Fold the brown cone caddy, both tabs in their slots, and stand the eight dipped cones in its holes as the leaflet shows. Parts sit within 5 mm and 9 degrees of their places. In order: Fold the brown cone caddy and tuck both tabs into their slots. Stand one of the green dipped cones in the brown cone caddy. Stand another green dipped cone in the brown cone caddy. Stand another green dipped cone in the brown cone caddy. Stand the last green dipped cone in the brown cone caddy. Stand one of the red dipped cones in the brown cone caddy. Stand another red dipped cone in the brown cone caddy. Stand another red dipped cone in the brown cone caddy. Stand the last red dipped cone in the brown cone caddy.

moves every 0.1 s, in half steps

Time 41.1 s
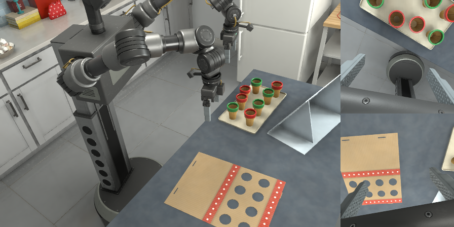C539 R521690486500600500537500593110e459612476 L552691586500600500463500407110e515610635

hold
R500496500 L500496500
R500486500e500486500 L500486500e500486500
R500474500e500472500 L500472500e500472500
R498460500e500460498 L498460500e500460500
R498450500e498454502 L498450500e498454500
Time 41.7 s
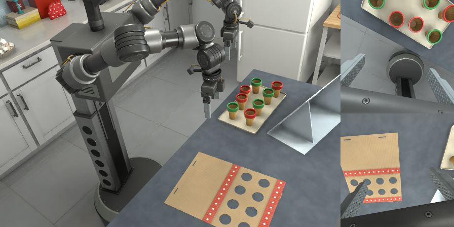C539 R521686486500600500537500593110e459607476 L553686586500600500463500407110e515605635

R498442500e499450504 L498444500e496450499
R500448500e498454502 L500448500e498454498
R500456500e500458500 L500456500e500458498
R500462500e502460500 L500460498e502460500
R500462500e500458500 L500460500e500458500
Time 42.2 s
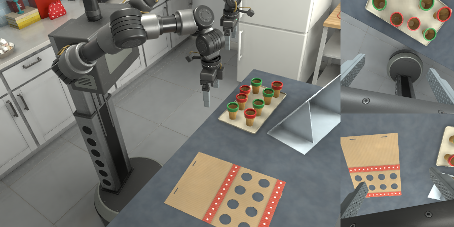C539 R521673486500600500537500593110e458595477 L552674586500600500463500407110e514593635

R500458500e500458500 L500458500e500458500
R500454500e500456500 L498456500e500456500
R498456500e500456498 L498458500e502456500
R498456500e500456498 L500456500e500456500
R500458500e500458500 L500458500e500458500
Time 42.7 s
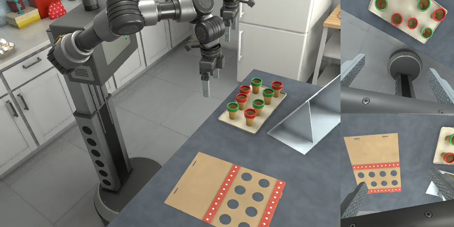C539 R521662486500600500537500593110e458584477 L552663586500600500463500407110e514582635

R500458500e500458502 L500456500e500458500
R500458500e500458500 L500458500e500458500
R500462500e502460498 L500462500e502460502
R500472500e503466495 L498472500e504466501
R500486500e501480496 L500484500e502480502
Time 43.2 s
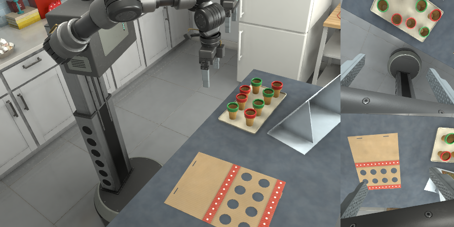C539 R521652486500600500537500593110e459574476 L552653586500600500463500407110e515572635

hold
hold
hold
hold
L498498500
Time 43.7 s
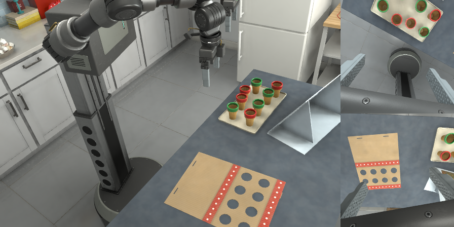C539 R521652486500600500537500593110e459573476 L553653586500600500463500407110e515571635

B500500498
B500500489
B500500474
R497500495 L499500494 B500500457
B500500444
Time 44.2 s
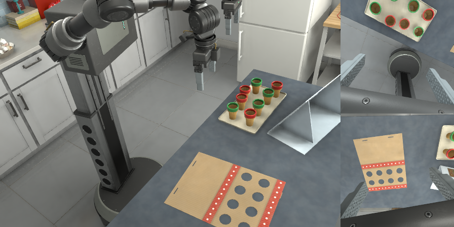C539 R516651480500600500542500591110e451573472 L553653579500600500458500409110e518571626

L496498489 B500500435
B500500432
R498498498 B500500432
B500500437
B500500444
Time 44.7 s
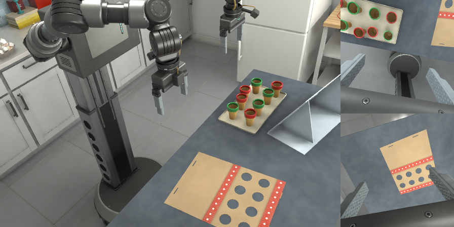C539 R487652452500600500563500578110e422573461 L547652538500600500437500422110e526571594

R501498506 B500500456
B500500471
L501500504 B500500487
R505498505 L504500507 B502500491
B507500484
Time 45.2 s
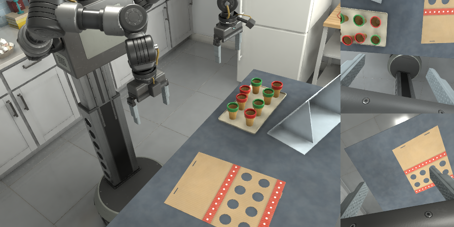C539 R470651442500600500572500569110e410573459 L540652520500600500428500430110e527571580

R502500502 B512500471
L500500490 B516499459
B520499447
R493504487 B524499439
L495500495 B527498432
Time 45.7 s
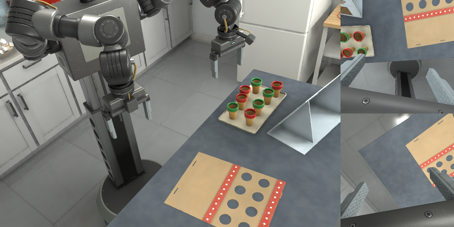C539 R452652424500600500583500557110e395573450 L535652489500600500418500443110e531571551

B529498426
B530498425
B530498425
B529498427
B527498433
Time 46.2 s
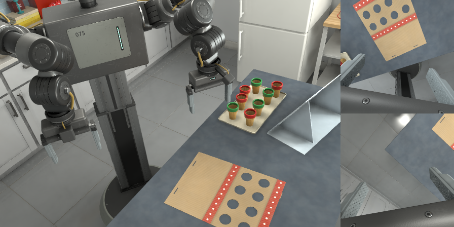C539 R416652401500600500595500531110e368573442 L513653441500600500405500468110e526571501

B524498438
B520499448
B517499459
B512499470
R505498505 L505498505 B507499482
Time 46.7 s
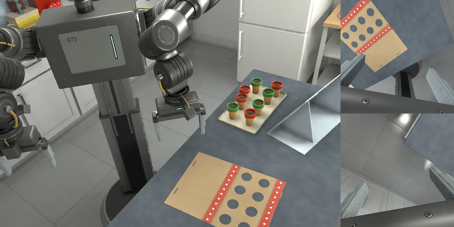C539 R389652392500600500599500513110e350573441 L491652413500600500401500487110e516571470

R507498503 L507500505
hold
L503498505
hold
hold
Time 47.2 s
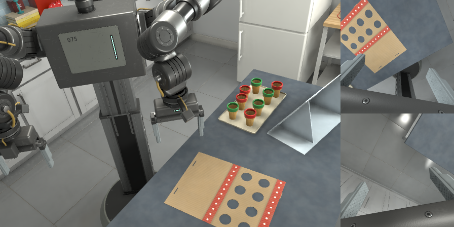C539 R389651392500600500599500512110e350573441 L491652413500600500401500487110e516571469

hold
hold
hold
hold
R509506502500492498460 L505502503500502502496
